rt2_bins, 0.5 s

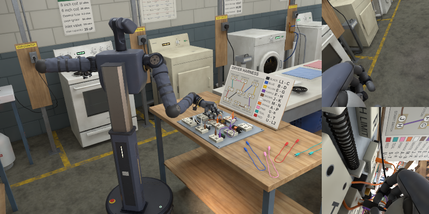R 110 -582 53, -81 -36 -45, 40 -92 2, 1, tips 17 35 107, 18 56 109, 7 45 62, -10 43 56, -23 42 51. L 319 432 271, -6 -33 -94, -99 17 0, 13, tips 17 -27 106, 18 -67 108, 6 -44 74, -10 -40 66, -21 -39 60. Base. Camera -1631 -723 865, 89 26 -38, 25 -97 -8

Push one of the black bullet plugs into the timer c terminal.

0 128 128 122 128 128 126 254 128 128 128 128 128 128 128 128 128 128 128 128 128 128 128 128 128 128 128 128 128 219 128 128 128 128 128 128 128 128 128 128 128 128 128 128 128 128 128 128
